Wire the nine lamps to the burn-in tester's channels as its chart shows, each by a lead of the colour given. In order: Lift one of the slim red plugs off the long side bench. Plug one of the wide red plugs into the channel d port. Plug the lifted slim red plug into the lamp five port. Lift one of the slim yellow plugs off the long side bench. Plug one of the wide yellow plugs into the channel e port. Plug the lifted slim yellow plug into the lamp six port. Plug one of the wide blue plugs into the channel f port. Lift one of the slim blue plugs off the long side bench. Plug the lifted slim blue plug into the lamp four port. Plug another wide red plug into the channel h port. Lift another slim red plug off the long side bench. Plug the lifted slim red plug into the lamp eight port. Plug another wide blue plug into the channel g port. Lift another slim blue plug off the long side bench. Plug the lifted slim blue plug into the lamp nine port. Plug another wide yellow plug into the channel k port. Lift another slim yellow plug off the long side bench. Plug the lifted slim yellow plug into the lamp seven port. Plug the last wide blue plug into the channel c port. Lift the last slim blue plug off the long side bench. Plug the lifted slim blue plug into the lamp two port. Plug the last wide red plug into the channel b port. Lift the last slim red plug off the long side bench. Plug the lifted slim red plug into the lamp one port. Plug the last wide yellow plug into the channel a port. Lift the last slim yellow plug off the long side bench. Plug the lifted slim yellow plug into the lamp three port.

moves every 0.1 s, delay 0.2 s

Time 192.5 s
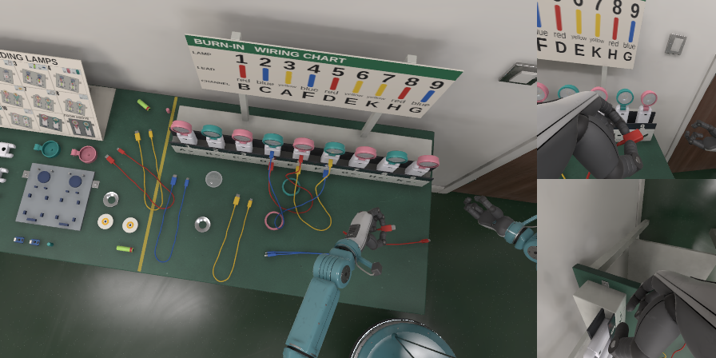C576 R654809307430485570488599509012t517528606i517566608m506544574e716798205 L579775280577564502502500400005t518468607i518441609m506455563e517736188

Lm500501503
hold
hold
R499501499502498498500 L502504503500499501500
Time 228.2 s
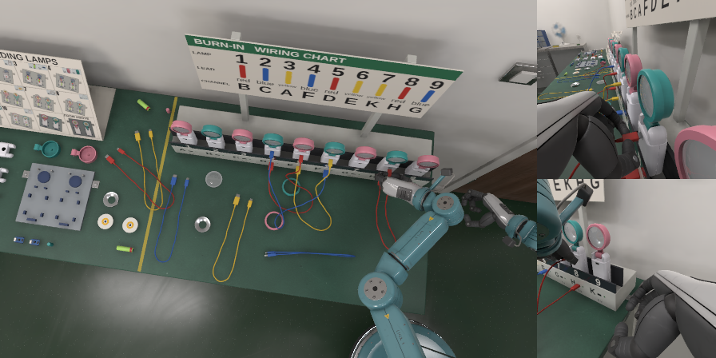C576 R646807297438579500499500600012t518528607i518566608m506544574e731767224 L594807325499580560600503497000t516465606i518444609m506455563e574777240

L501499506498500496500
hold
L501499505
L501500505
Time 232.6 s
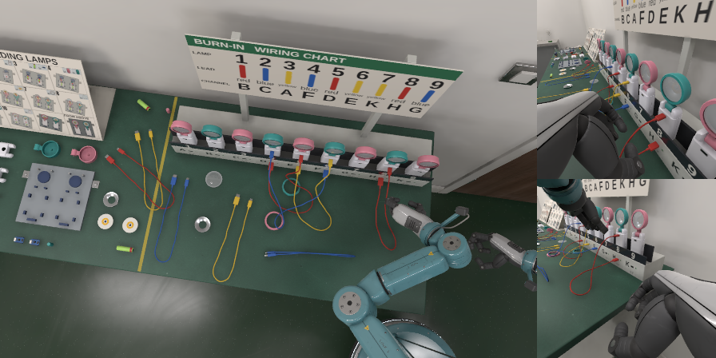C576 R653815264442579480467500594012t518528607i518566608m506544574e751769213 L602800298520580557595499468011t517471606i517434608m506456574e555782227

L509529475501510500500e487506483
L506518485500506500500e492504490
L503509493500503500500
hold
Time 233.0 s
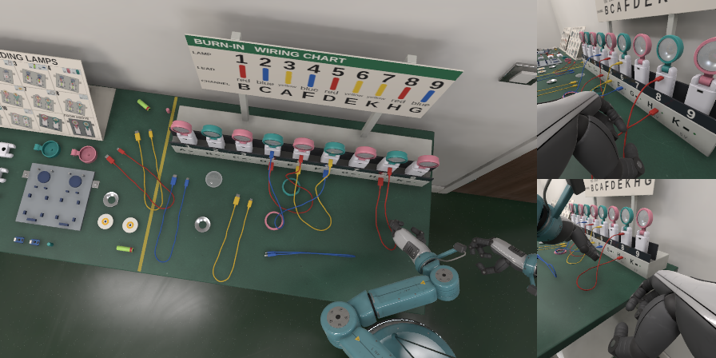C576 R653815262442579478465500594012t518528607i518566608m506544574e752769213 L607813286529579555589500454011t517471606i517434608m506456574e549785220

hold
hold
B500502500
B500506500
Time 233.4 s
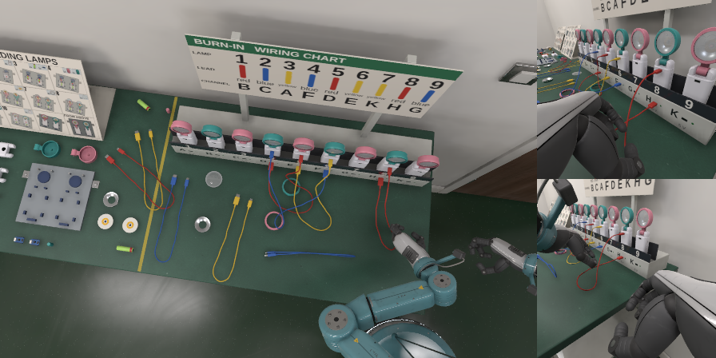C576 R653815262442579478465500594012t518528607i518566608m506544574e752769213 L607815284530579554587500451011t517471606i517434608m506456574e549786219

B500512500
B500518500
B500525500
B500530501
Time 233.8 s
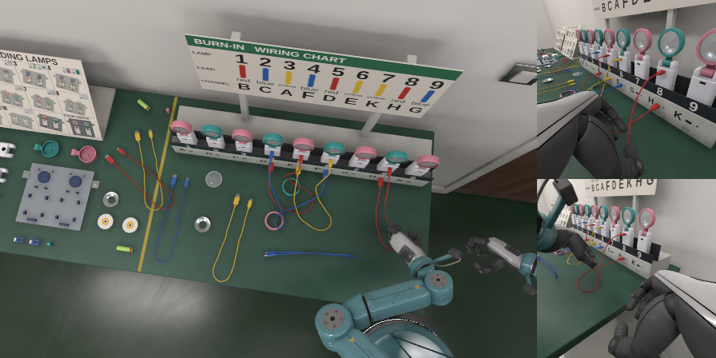C576 R650815263442579478465500594012t518528607i518566608m506544574e749769213 L604815285530579554587500451011t517471606i517434608m506456574e546786219

B500536501
B500541500
B500546500
B500550501
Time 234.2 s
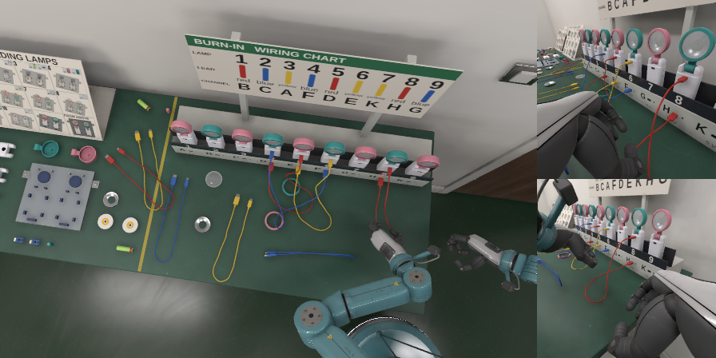C576 R633815265442579478465500594012t518528607i518566608m506544574e731769216 L587815287530579554587500452011t517471606i517434608m506456574e528786222

B500555501
B500559501
B500562501
B500564501
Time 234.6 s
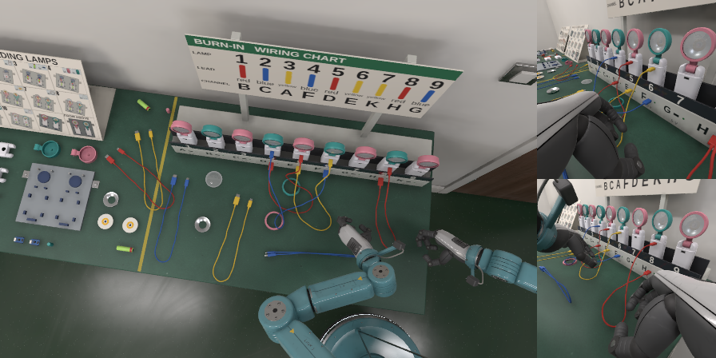C576 R608815269442579478464500593012t518528607i518566608m506544574e707769220 L563815291530579554588500452011t517471606i517434608m506456574e504786226

B500566500
B500569500
B500570501
B499571501
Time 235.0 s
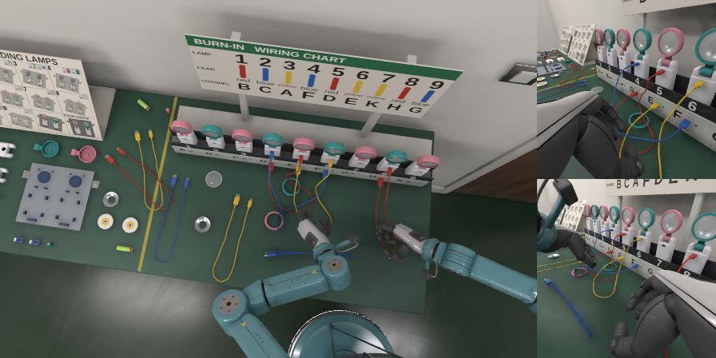C576 R579815274443579478464500593012t518528607i518566608m506544574e678769225 L533815296530579554588500452011t517471606i517434608m506456574e474786230

B499571501
B500570501
B500569501
B500568501
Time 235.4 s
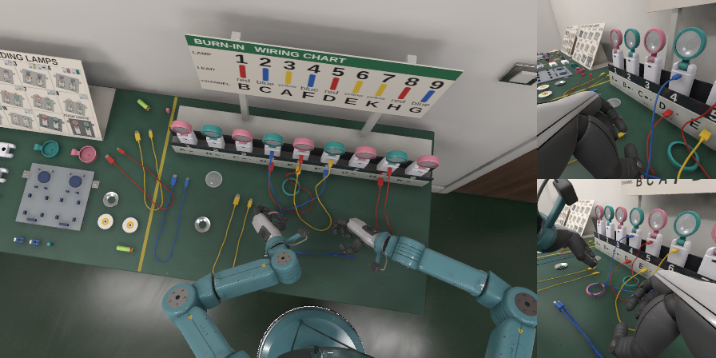C576 R550815278443579478464500593012t518528607i518566608m506544574e654769229 L505815300530579554588500452011t517471606i517434608m506456574e450786233

B500566501
B500564501
B500561500
B500557500
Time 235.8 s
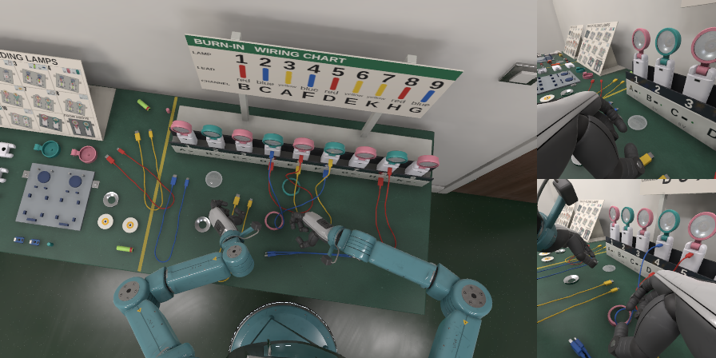C576 R520815283443579478464500593012t518528607i518566608m506544574e623769234 L474815304530579554588500452011t517471606i517434608m506456574e420786238

B500553501
B500548501
B500544500
B500539500
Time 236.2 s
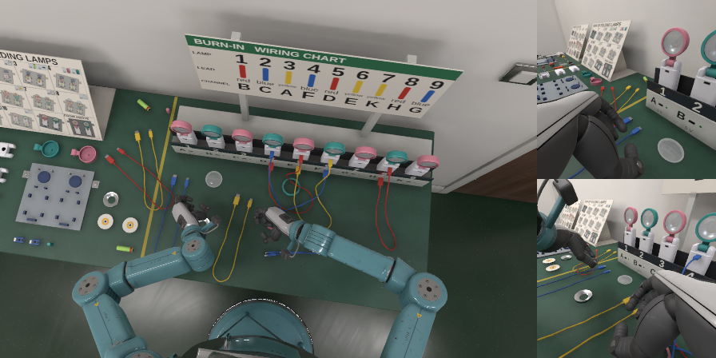C576 R492815287443579477463500593012t518528607i518566608m506544574e592769239 L447815308529579554588500453011t517471606i517434608m506456574e389786242

B500533501
B500527501
B500522500
B500516500
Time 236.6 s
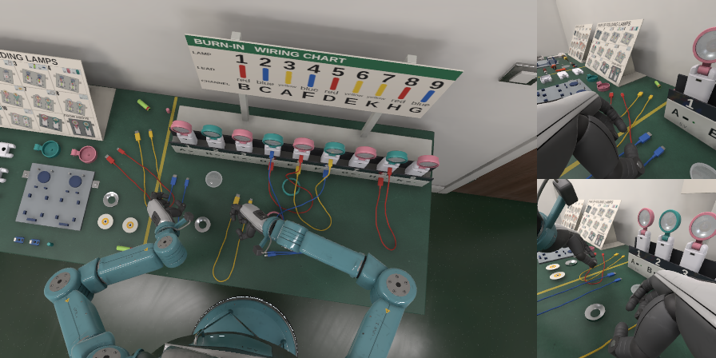C576 R478815289443579477463500593012t518528607i518566608m506544574e580769241 L432815310529579554588500453011t517471606i517434608m506456574e376786244

B500510500
hold
hold
hold
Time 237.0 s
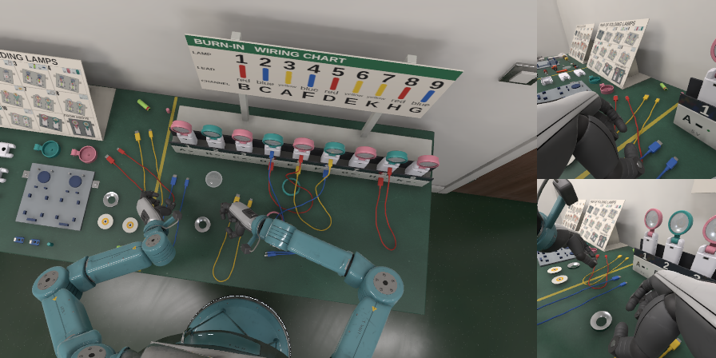C576 R472815290443579477463500593012t518528607i518566608m506544574e572769242 L426815311529579554588500453011t517471606i517434608m506456574e369786245

hold
hold
hold
hold
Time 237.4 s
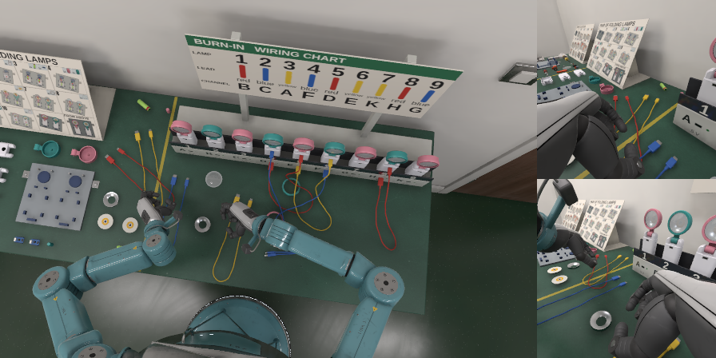C576 R473815290443579477463500593012t518528607i518566608m506544574e572769242 L427815311529579555588500453011t517471606i517434608m506456574e369786245

R506501497500502498500 L506500497500503500500
R513503492501504495500 L515500494500507500500
R526507485502507492500 L528501488500514500500
R536510480503510488500 L539501484500520500500
R543511477503513485500 L547501481500523500500e507503504
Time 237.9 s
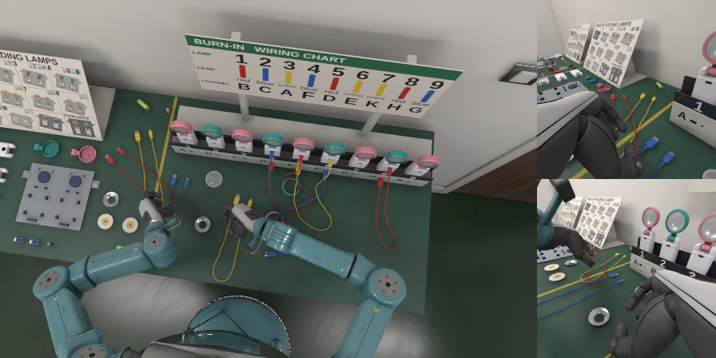C576 R477816288446582480467501594012t518528607i518566608m506544574e576770238 L431815309533579552584500446011t517471606i517434608m506456574e370786245

R546511475503514485500 L551501479500525499500e510502507
R545511475503513485500 L553501479500526499500e511503507
R541511477503512486500 L553501479500526499500e514504507
R530509484502509489500 L553500479500526499500e516503509
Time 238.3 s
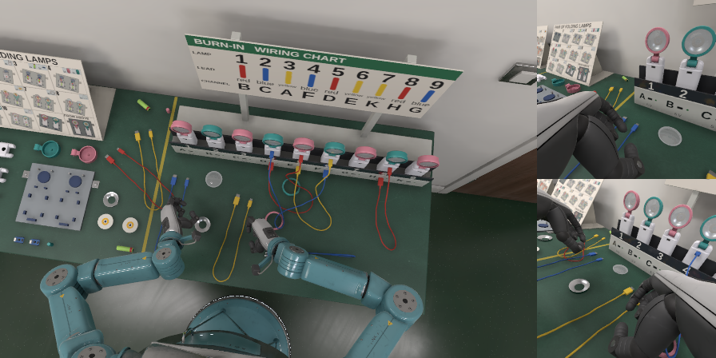C576 R496821278461592493486501599012t518528607i518566608m506544574e586771226 L452816300549578538561500421011t517471606i517434608m506456574e374788247

R518506490500506493500 L552501480500526499500e517502511
R508503495 L550502481500525499500e518501512
L545501483500522499500e518500511
R501500500500500499500 L533500487500516500500
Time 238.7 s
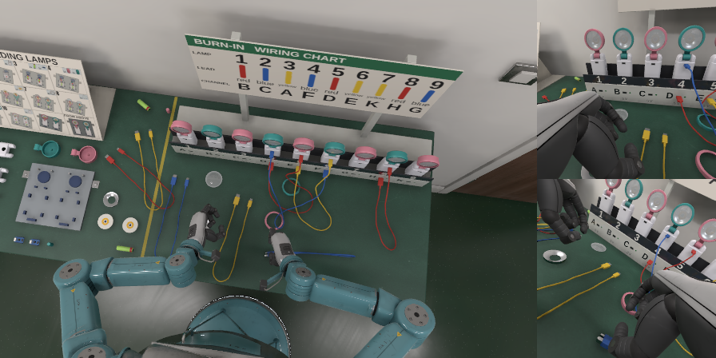C576 R507824272473596500498500600012t518528607i518566608m506544574e590771222 L475816290560578517527500404011t517471606i517434608m506456574e382789252

R500500500 L520500492500510500500
L509500497500505499500
L503500499500502499500
hold
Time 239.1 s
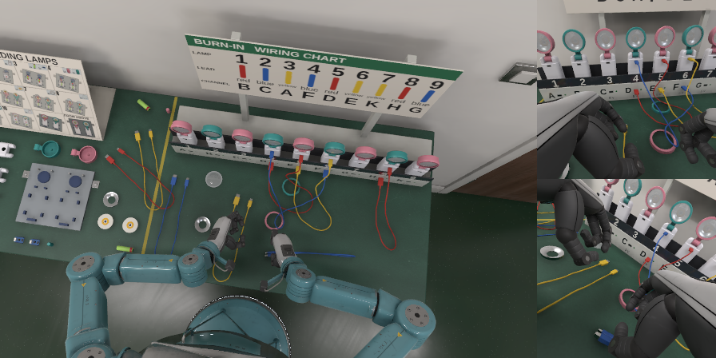C576 R508824272474597500498500600012t518528607i518566608m506544574e589771222 L488816285563578504506500400011t517471606i517434608m506456574e387789254

hold
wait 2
Rt504502501i499502501m500500501
Rt524514502i499516509m499502517
Rt542532495i501548507m498527545
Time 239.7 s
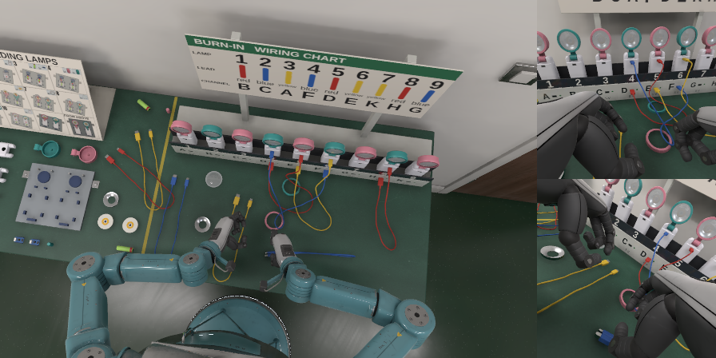C576 R508824272474597500498500600012t518529607i518567608m506543574e589771222 L488816285563577503505500400011t517471606i517434608m506456574e387789254

Rt543548482i505561496m498579544
Rt522555470i507556480m499599514
Rt496548468i509531481m500581481
Rt487529480
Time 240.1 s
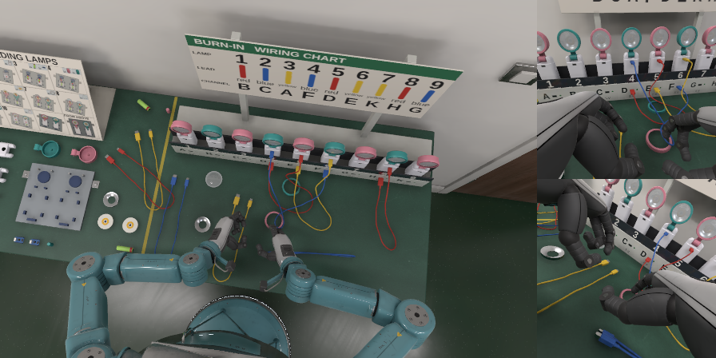C576 R508824272474597499498500600033t569575593i521630609m504615626e589771222 L488816285563577503505500400011t517471606i517434608m506456574e387789254

Rt490512493i502499501m500511490
Rt497495505i494477519m500480514
Rt496479512i490445529m499431520
Rt485464513i493420522m501401488
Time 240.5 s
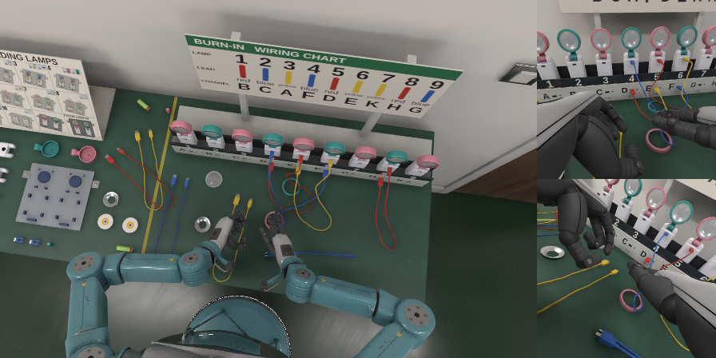C576 R508824272474597500498500600028t558603574i526640601m504651604e589771222 L488816285563577503505500400011t517471606i517434608m506456574e387789254

Rt472456503i498430507m502420458
Rt470461495i500459497m502462456
Rt480475496i501485497m501492478
Rt491489498i500496499m501498493
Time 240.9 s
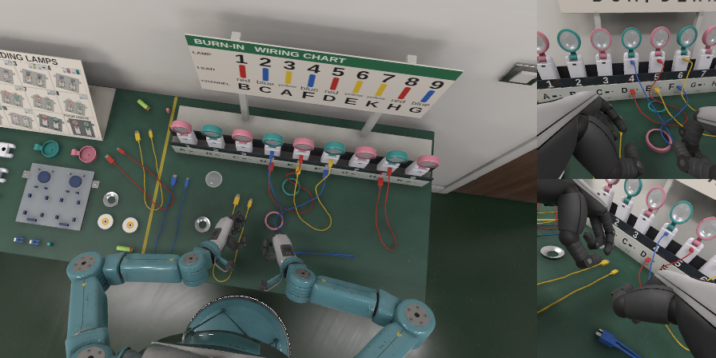C576 R508824272474597500498500600000t532557585i517553626m505545584e589771222 L488816285563577504505500400011t517471606i517434608m506456574e387789254

Rt496498497i500498499m500500495
R500504500t498499499m500500496
R500511500t499499499
R500516499t498499497i500499500
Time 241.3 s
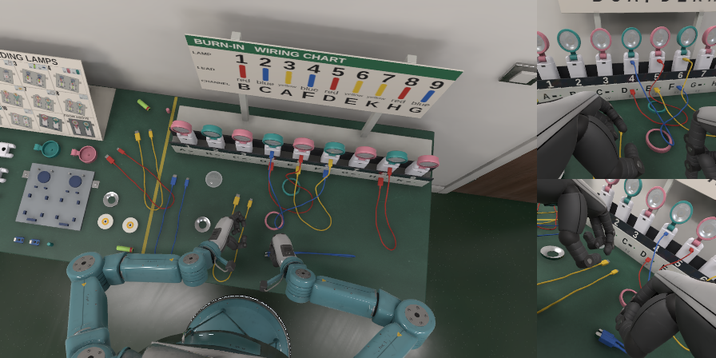C576 R508825272474597500498500600000t523545583i517548624m506544575e589772222 L488816285563577504505500400011t517471606i517434608m506456574e387789254

R500517499i500498500
R500515499i500499500
R501510498i500501500
R501506495
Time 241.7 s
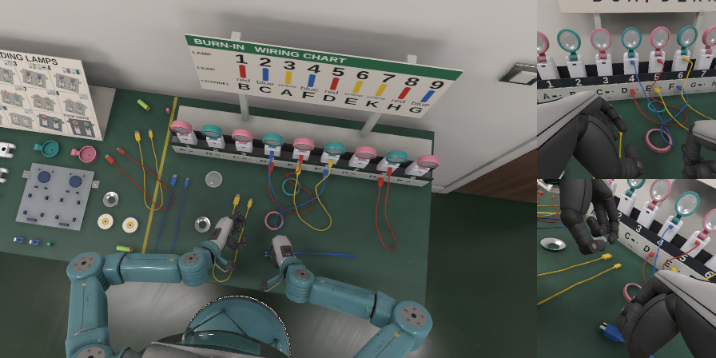C576 R508832271474597499498500600000t521544580i517546624m506544575e589775220 L488816285563577503505500400011t517471606i517434608m506456574e387789254

R501502493
R500502492
R501504493i500502501
R501506493
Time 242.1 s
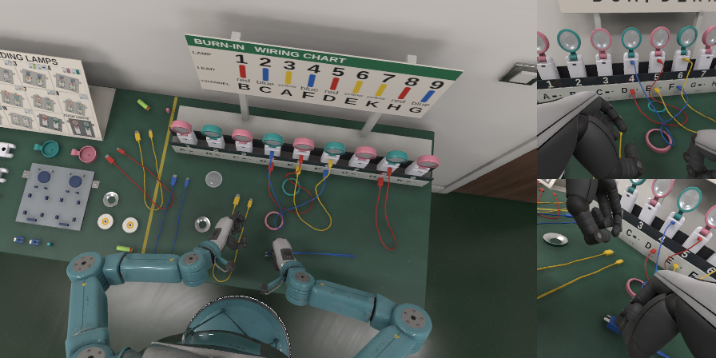C576 R508833269474597500498500600000t521544580i518546624m506544575e589776219 L488816285563577503505500400011t517471606i517434608m506456574e387789254

R501509493i499502501e501501498
R501512491i499502500
R501513487
R502512484i499503501
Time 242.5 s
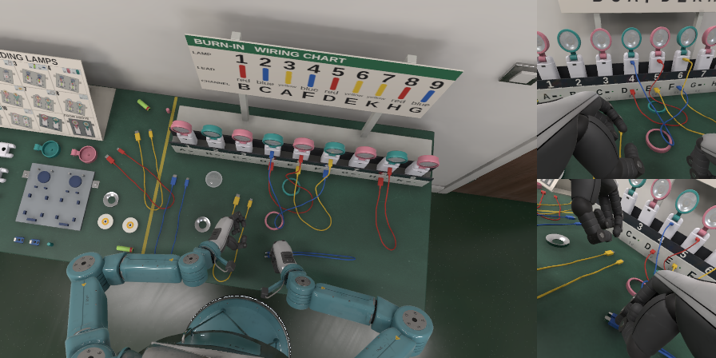C576 R508833268474596502498498600000t521544580i517547624m506544575e590775218 L488816284563577504505500400011t517471606i517434608m506456574e387789254

R502507487i499503501
R501495489i499503501
R501483495
R500475499i500501500
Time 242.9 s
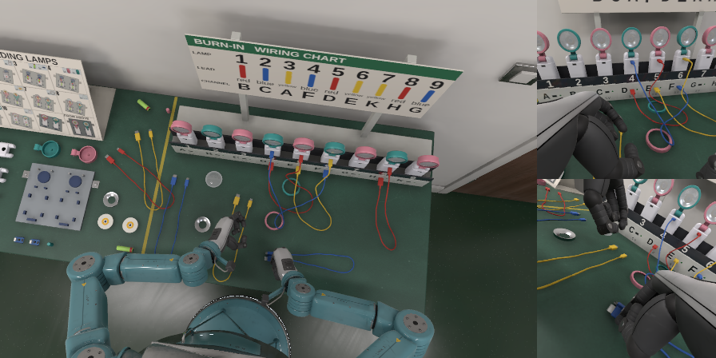C576 R509834262474597500498500600000t521544580i517548625m506544574e591776215 L488816285563577503505500400011t517471606i517434608m506456574e387789254

R500477500i500499500
R500484500
hold
hold
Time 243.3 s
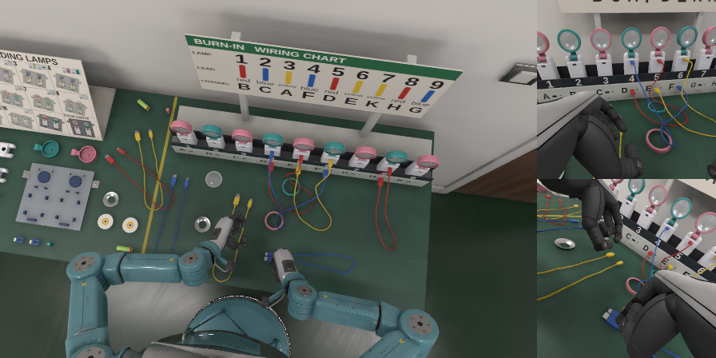C576 R509826262474597500498500600000t521544580i517549625m506544574e592774216 L488816285563577504505500400011t517471606i517434608m506456574e387789254

R500500500
hold
R503503503
R508508508
R512514511e505495496
R514518513
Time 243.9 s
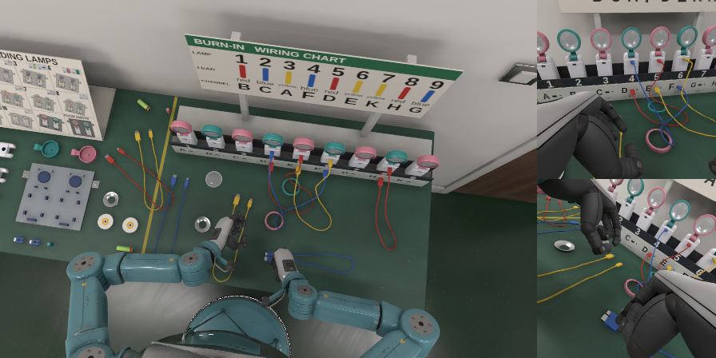C576 R509826262474597499498500600000t521544580i517548625m506544574e593772215 L488816285563577504505500400011t517471606i517434608m506456574e387789254

R511519511
R506517505
R501513501
R499509499
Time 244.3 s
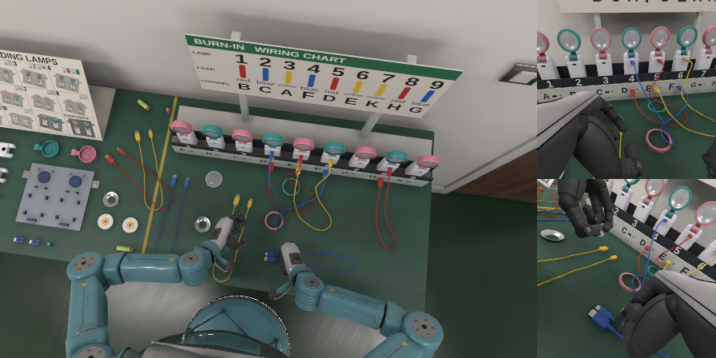C576 R514833267474597499498500600000t521544580i517548625m506544574e593772214 L488816285563577503505500400011t517471606i517434608m506456574e387789254

R498505497
R496502495
R495500494
R495500493i500499500
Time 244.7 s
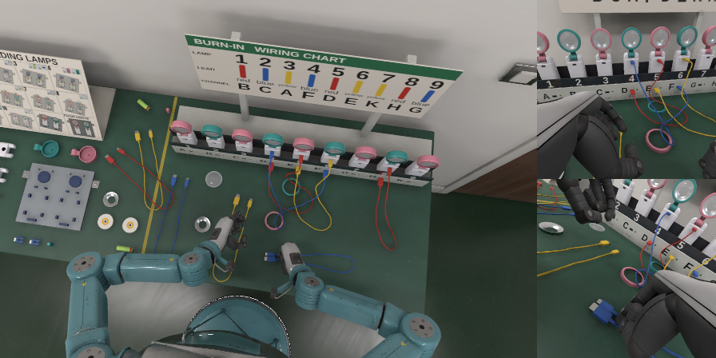C576 R514837266474597500498500600000t521544580i517548625m506544574e593774213 L488816285563577504505500400011t517471606i517434608m506456574e387789254

R495500492
R495500491
R495499490i500501500
R496496491
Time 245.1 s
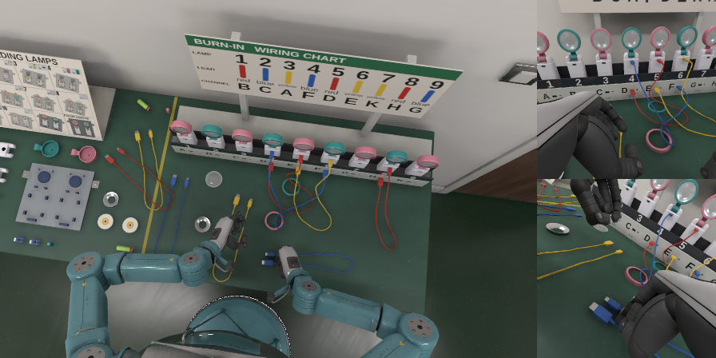C576 R512836264474597500498500600000t521544580i517547624m506544574e592775213 L488816285563577503505500400011t517471606i517434608m506456574e387789254

R500488494
R504478497i500502501e507486501
R506474499i500502501
R506476499
